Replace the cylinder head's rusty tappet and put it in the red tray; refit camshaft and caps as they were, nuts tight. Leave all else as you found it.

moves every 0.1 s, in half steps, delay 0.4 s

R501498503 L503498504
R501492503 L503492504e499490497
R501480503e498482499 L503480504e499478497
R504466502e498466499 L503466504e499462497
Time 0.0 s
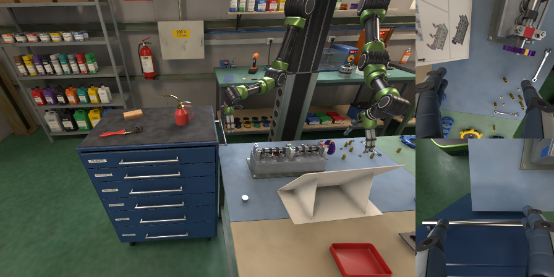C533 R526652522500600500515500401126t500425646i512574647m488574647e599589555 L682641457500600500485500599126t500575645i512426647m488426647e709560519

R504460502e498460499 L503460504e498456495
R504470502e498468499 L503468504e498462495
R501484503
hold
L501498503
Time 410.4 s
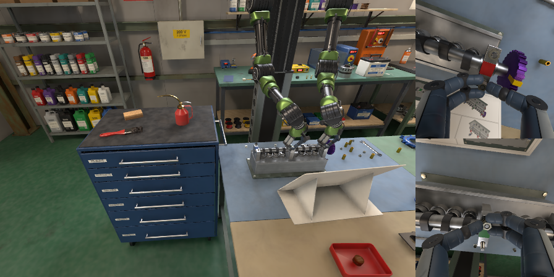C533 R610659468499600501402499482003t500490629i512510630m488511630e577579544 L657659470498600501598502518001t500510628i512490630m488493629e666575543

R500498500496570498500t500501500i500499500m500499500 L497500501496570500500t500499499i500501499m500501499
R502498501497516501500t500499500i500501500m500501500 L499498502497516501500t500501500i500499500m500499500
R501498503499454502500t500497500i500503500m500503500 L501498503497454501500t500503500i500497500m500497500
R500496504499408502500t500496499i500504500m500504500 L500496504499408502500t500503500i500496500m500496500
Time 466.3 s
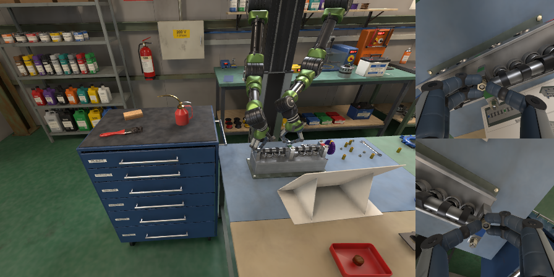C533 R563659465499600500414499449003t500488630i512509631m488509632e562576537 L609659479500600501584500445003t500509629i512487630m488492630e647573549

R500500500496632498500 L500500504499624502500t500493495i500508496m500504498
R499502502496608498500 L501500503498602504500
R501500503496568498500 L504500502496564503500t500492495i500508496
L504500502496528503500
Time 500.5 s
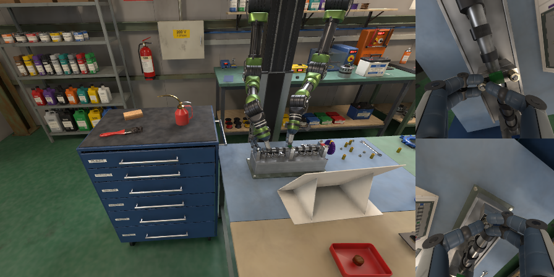C533 R564660465500600500438500579002t500490628i512511629m488508631e566584562 L608660479500600501463501407004t500509629i512490631m488488631e664582564

R502494505498370499500t500496499i500505500m500505500 L504494502497376501500t500505500i500494500m500495500
R500496504499360497500i500502500m500504500 L503496504497366501500t500505500
R503496504501358498500i500499500 L503496504498364499500i500498499m500499500
R503496504501356498500i500499501m500504500 L503496504499362497500
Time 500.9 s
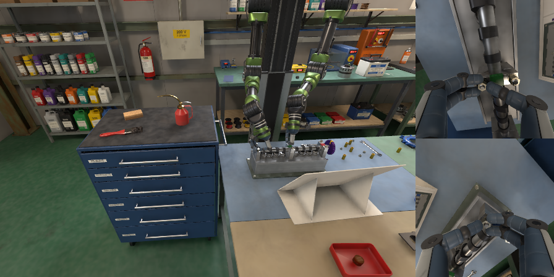C533 R563659465500600501423499563005t500488629i512512629m488508631e565584559 L609659479501600501484501401006t500511629i512489631m488487631e662582563

R503496504503356499500t500499501i500500501m500503500 L504496505499362497500
R503498504503354499500t500499501i500501501 L503498506501362498500m500501500
R503500504503356499500i500500501m500499500 L503500506501362498500t500499500i500501500m500501500
R503500504503386499500t500501499m500498499 L503500506501390498500i500501499m500502499
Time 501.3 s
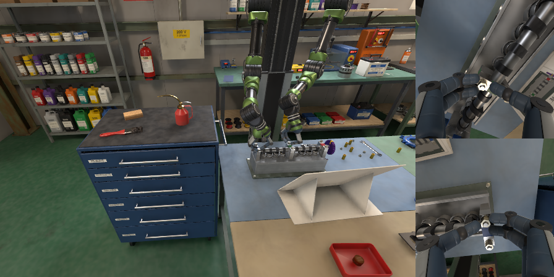C533 R563659466499600500401499489012t500484628i512515629m488513631e562580546 L609659480499600500557501418017t500517629i512484631m488482631e654578557

R503500504502432501500t500504498i500497499m500496498 L502500505501434498500t500495497i500504498m500504498
R501500503502474501500t500507496i500495497m500494497 L499500506502476501500t500495500i500505500m500505500
R501500503502498501500t500509495i500493496m500493496 L500500504502500501500
R503498504500506500500i500494497m500493497 L503498504502508501500t500497502i500498501m500504501
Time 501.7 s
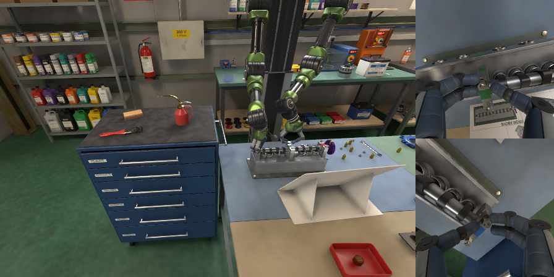C533 R563660466500600499444499417014t500484629i512515630m488516631e563573533 L610659480500600499599500485016t500517629i512484631m488484631e643568543

R503498504500510500500t500503499i500496499m500496499 L504500505502510501500t500501501m500505500
R503498504500522500500 L504500505500522500500m500505500
R503498504500542500500t500503499i500495498m500495498 L504498502500542500500m500505500
R504498505500560500500t500505498i500495498 L504498502500560500500m500505500
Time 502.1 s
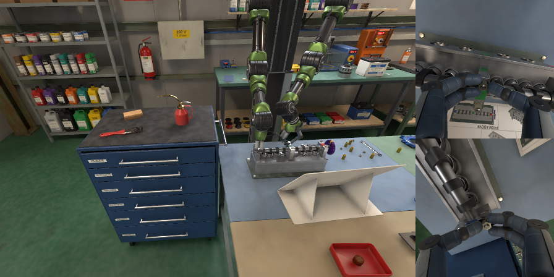C533 R563660466500600500470501405005t500489626i512512629m488511629e565571529 L609660480501600500599499513008t500513629i512488630m488488630e640563537

R504498505500570500500t500506497i500494498m500494498 L504498502501570498500t500496498i500503499m500501499
R503498504500572500500 L503500504498572495500t500492495i500506497m500503497
R504498502500572500500t500507496i500493497m500493497 L501500503498572492500t500488493i500509496m500505496
R504498502500572500500 L501498503494572490500i500509496
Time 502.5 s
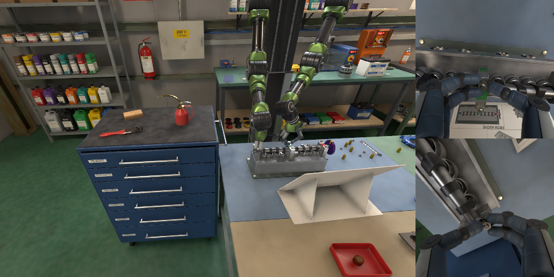C533 R563660466500600500459501409005t500489626i512511629m488511629e564572530 L609660480501600500600499501008t500513630i512485631m488492631e641565539

R503500504500572500500 L501498503493574492500i500510495
R503500504500572500500 L503498504492574494500t500492496i500512495
R501498503500574500500 L503500504496574495500i500512494m500502499
R502498501500574500500 L503500504496572498500m500501500
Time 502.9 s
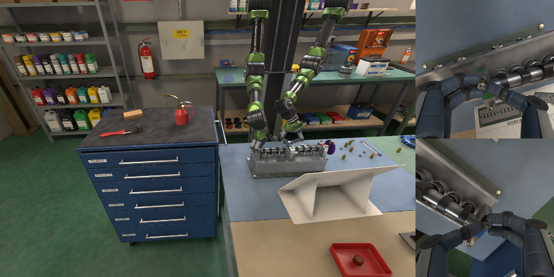C533 R563660466500600500425500433004t500490626i512511629m488511630e562574535 L610660479503600500592497461002t500510628i512485630m488495629e645571547

R502498501500574500500 L503500504498572499500i500513493
R500500500500572500500t500507497m500491496 L503500504500574500500
R499500502500572500500 L503502504500574500500
R501500503498572499500 L503502504499574502500
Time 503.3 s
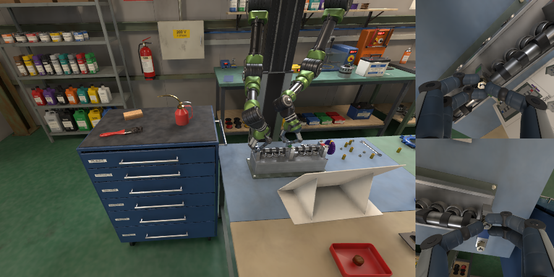C533 R564660465500600500405500470003t500490626i512509629m488511630e562578542 L609659479505600495567492426000t500508627i512485631m488498627e650576555

R501502503497572501500t500506497i500498499m500489494 L503502504497572501500m500499502
R500502504497556501500t500503499i500499500m500495497 L504504505497556501500t500497498i500507497m500499501
R500502504500528500500t500499500i500501501m500501500 L504504505497528501500t500501500i500501500m500499500
R500500504t500498500i500503501m500502500 L504504505t500502500i500499500m500498500
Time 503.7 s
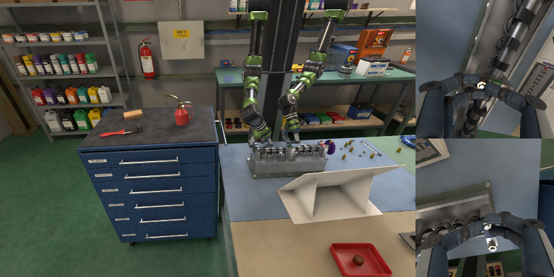C533 R564660465500600501401500513003t500491626i512508628m488513631e563581549 L609659479503600494530493405000t500508627i512484631m488499627e657580561

R500500504500498500500t500496500i500505501m500504500 L504502505500500500500t500503500i500496500m500496500
R500494504t500496500i500506500m500505500 L504498505503500499500t500504500i500494500m500495501
R502486505i500505500 L503490506507500499500t500507501i500492500m500485502
R501480503t500498500i500504500 L504482505511500501500t500507501i500495500m500482504
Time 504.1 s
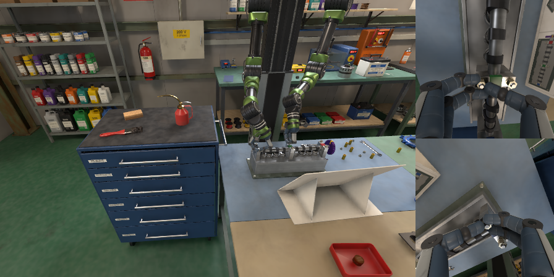C533 R564660465500600500411500545002t500491626i512506628m488513631e564583555 L608659479500600492497492400000t500508627i512485631m488500627e662582565

R503478504t500499501i500504501 L503480504513500500500t500505502i500501500m500481505
R502482501t500498502 L502482501511500501500i500504500m500492503
Rt500497502i500503501m500499499 Lm500499502
Rt500497502i500502501 Li500503500
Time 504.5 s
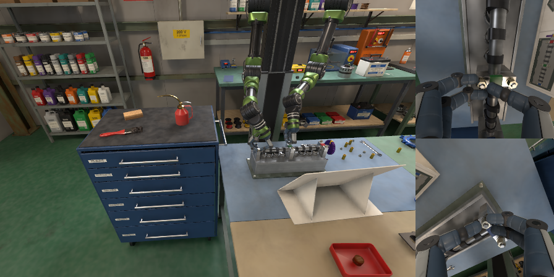C533 R563659465501600501411500545011t500486626i512512628m488517631e564583555 L609659479501600494498494400008t500513627i512480631m488496626e662582565

Lm500503500
Ri500501501
hold
hold
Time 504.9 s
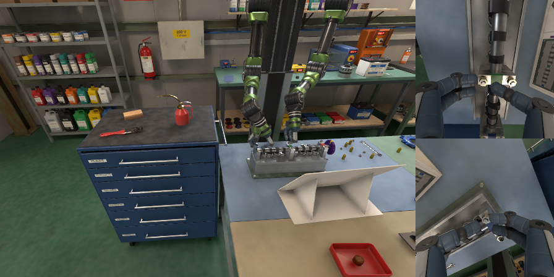C533 R563656465500600500410500544015t500484628i512515629m488518631e564583556 L609656479500600500498500400020t500518629i512481631m488480631e662582563

hold
hold
L502500501
R500498500 L503500499
hold
L502498501
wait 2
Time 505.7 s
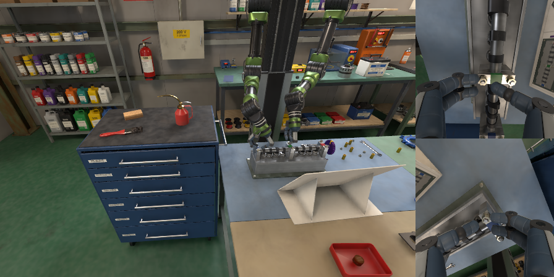C533 R563656465500600501410500544017t500482629i512517630m488517630e564583556 L609656479500600500498500400018t500518629i512483631m488483631e661582563

R504486502 L501486503
R503472504 L503470504
R504450505 L504446505
R505434512500502500500 L515432510500498500500
R512428536500514500500 L539428528500492500500
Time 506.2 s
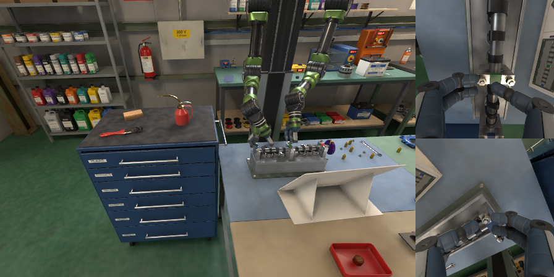C533 R563656465500600501410500544017t500482629i512517630m488517630e564583556 L609656479500600500498500400018t500518629i512483631m488483631e661582563

R522432564500526500500 L567438549501486498500
R533442590500536500500 L589450566501480498500
R540450603500542500500 L601458575500478500500
R542456611500544500500 L605464575500478500500
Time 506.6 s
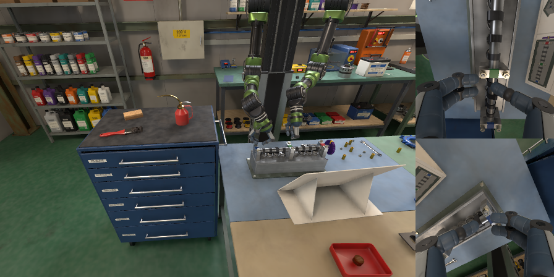C533 R564648466500600500411500545017t500482629i512517630m488517630e564583557 L610647480500600500498500400018t500518629i512483631m488483631e663582565

R542460611500544500500 L605466575500478500500
R541460610500544500500 L603468574501478498500
R539460609502544501500 L603468574501478498500
R539460609502544501500 L603468574501478498500
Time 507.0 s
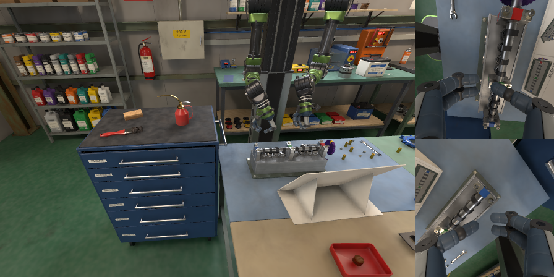C533 R569638480500600500422500563017t500482629i512517630m488517630e568586574 L625638490500600500510500400018t500518629i512483631m488483631e672586576

R538462607500542500500 L603466574501478498500
R531468590500536500500 L603466574501478498500
R525474568500528500500 L599468574501478498500
R513484539500516500500 L584474563501482498500
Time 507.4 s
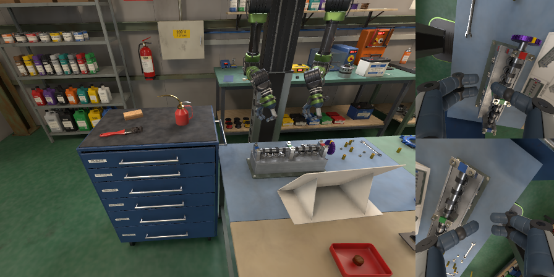C533 R576631499500600500442500581017t500482629i512517630m488517630e570585597 L643633503500600500522500403018t500518629i512483631m488483631e683586591

L562480545501486498500
L535488523
L516494509
hold
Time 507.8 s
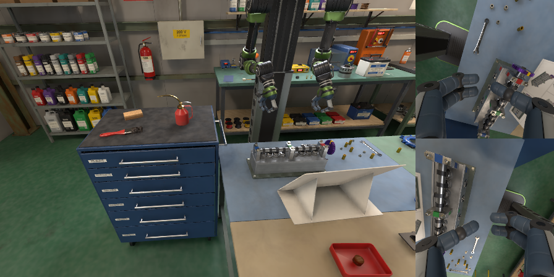C533 R581625514500600500460500591017t500482629i512517630m488517630e566580614 L660627515500600500535500406018t500518629i512483631m488483631e690583607

hold
L499500502
R501500503
hold
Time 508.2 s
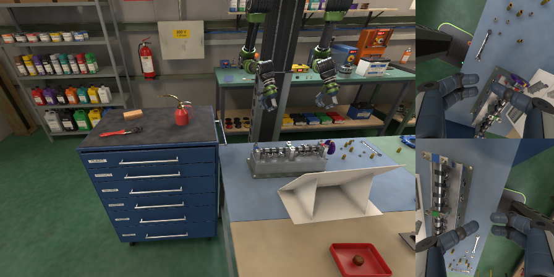C533 R582625515500600500461500592017t500482629i512517630m488517630e565579616 L667625520500600500539500408018t500518629i512483631m488483631e691581615

hold
hold
hold
R499502502 L498500499
hold
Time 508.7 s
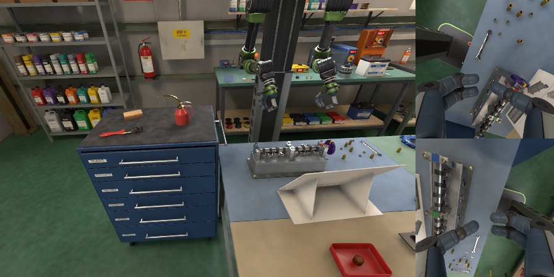C533 R582625515500600500461500592017t500482629i512517630m488517630e565579616 L667625520501600500539500408018t500518629i512483631m488483631e691581615

hold
hold
hold
hold
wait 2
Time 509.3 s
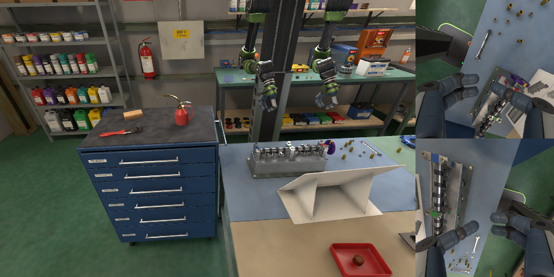C533 R582625515500600500461500592017t500482629i512517630m488517630e565579616 L666625519501600500539500408018t500518629i512483631m488483631e691581615

hold
hold
hold
hold
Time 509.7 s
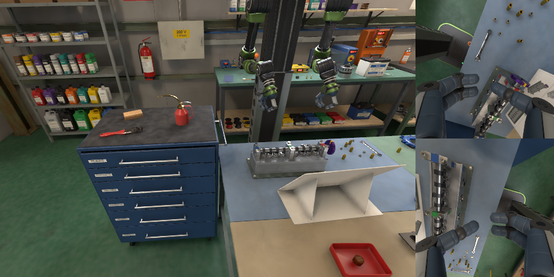C533 R582625515500600500461500592017t500482629i512517630m488517630e565579616 L666625519501600500539500408018t500518629i512483631m488483631e691581615

hold
hold
hold
hold
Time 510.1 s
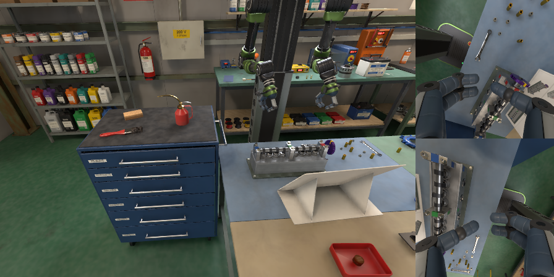C533 R582625515500600500461500592017t500482629i512517630m488517630e565579616 L666625519501600500539500408018t500518629i512483631m488483631e691581615

done
